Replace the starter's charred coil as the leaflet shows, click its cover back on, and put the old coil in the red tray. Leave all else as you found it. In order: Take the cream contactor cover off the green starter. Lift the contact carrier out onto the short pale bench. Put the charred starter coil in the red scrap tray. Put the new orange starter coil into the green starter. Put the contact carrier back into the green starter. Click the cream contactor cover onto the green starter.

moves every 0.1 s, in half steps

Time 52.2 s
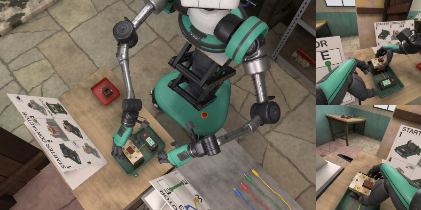C566 R465827340527591469425499434069t515504625i521588626m503588626r487588622l472590609e460781457 L504811338463582544576500565050t515486624i523421625m506421625r490460566l478461560e607805375

R498466502l500503499
R497440508
R497428522500498500500t500497500i500503500m501504500r500504500l500504498
R492432549497494496500t500492500i500509500m501509500r500510500l500508497
R486452577493492491500t500491500i500509500m500509500r500510500
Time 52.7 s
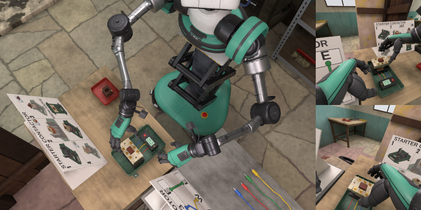C566 R464813347528590468427499432082t515498625i521596626m504595626r487596622l472596606e454776462 L504811338463582544576500565050t515486624i523421625m506421625r490460566l478461560e607805375

R481464598490490487500
R482470609490486485500m500503500l500502499e429518614
R480472612490486487500m500501500
R483474605492488487500
R488478581493490489500
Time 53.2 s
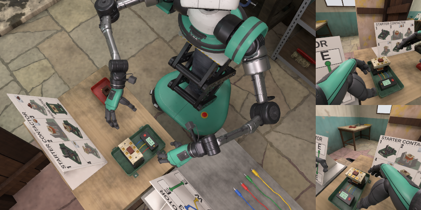C566 R460805372541583463433499426090t515494625i521599625m504599625r487600622l472600605e438779489 L504811338463582544576500565050t515486624i523421625m506421625r490460566l478461560e607805375

R493486556497492492500
R496494528
hold
hold
hold
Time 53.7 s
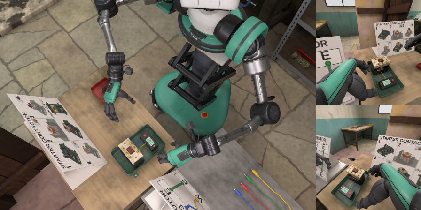C566 R459803377544582463435500424090t515494625i521599625m504599625r487600622l472600605e436779497 L504811338463582544576500565050t515486624i523421625m506421625r490460566l478461560e607805375

hold
hold
hold
hold
hold
